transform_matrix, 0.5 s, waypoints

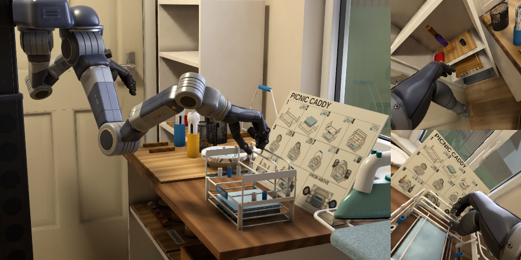R 347 -675 169, 32 -14 -94, 93 -15 34, 17, tips 15 30 124, 24 62 125, 6 63 125, -10 40 66, -22 40 59. L 405 220 177, 0 0 -100, -100 0 0, 96, tips 15 12 123, 21 -106 124, 4 -106 125, -13 -107 122, -28 -104 102. Base. Camera -526 -1711 530, 54 81 -23, 83 -55 0
right matrix: 0.186 0.929 0.321 0.347 0.979 -0.147 -0.143 -0.675 -0.086 0.341 -0.936 0.169; gripper: 0.017; thumb: 0.015 0.030 0.124; index: 0.024 0.062 0.125; middle: 0.006 0.063 0.125; ring: -0.010 0.040 0.066; little: -0.022 0.040 0.059
left matrix: 0.001 -1.000 -0.002 0.405 -1.000 -0.001 0.000 0.220 -0.001 0.002 -1.000 0.177; gripper: 0.096; thumb: 0.015 0.012 0.123; index: 0.021 -0.106 0.124; middle: 0.004 -0.106 0.125; ring: -0.013 -0.107 0.122; little: -0.028 -0.104 0.102
base: 0.000 0.000 0.000

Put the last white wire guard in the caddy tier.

right matrix: 0.187 0.930 0.318 0.413 0.980 -0.153 -0.129 -0.585 -0.071 0.335 -0.939 0.220; little: -0.021 0.039 0.059
left matrix: 0.001 -1.000 -0.001 0.405 -1.000 -0.001 0.000 0.220 0.000 0.001 -1.000 0.177
